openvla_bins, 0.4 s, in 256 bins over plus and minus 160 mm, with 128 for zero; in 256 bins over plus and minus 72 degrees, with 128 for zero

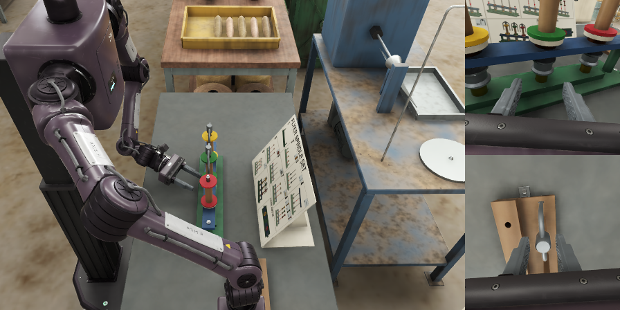R 19 434 968, -2 69 72, -100 1 -3, 35. L -141 97 1392, 89 46 -8, -39 65 -65, 55. Base. Camera 1124, 2 -70 -72

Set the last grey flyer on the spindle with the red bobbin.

128 128 128 128 128 128 0 128 128 128 128 128 128 128 128 128 128
